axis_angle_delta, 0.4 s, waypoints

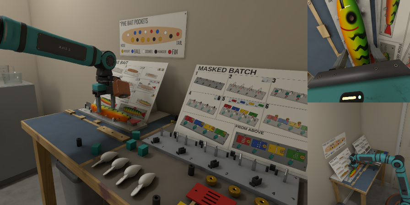R 580 -509 46, 0 0 -100, 69 -72 0, 67. Base. Camera -267 -637 300, 96 -11 -26, -11 -99 3

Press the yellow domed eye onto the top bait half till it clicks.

position: -1.1 -0.8 3.5; rotation: 0.03 -0.09 -1.00 4.5
base: 0.0 0.0 0.0
